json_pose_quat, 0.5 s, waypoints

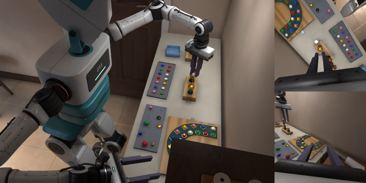R 483 -289 180, 73 61 -31, 64 -76 0, 60. L 523 294 167, 0 0 -100, -92 39 0, 18. Base. Camera 590 -728 990, -25 67 -70, 94 35 0
{"right": {"position": [0.483, -0.289, 0.180], "rotation": [0.203, -0.760, -0.277, -0.552], "gripper": 0.060}, "left": {"position": [0.523, 0.294, 0.167], "rotation": [0.002, -0.551, 0.835, 0.000], "gripper": 0.018}, "base": [0.000, 0.000, 0.000]}

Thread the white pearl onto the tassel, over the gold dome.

{"left": {"position": [0.523, 0.294, 0.111], "gripper": 0.015}}
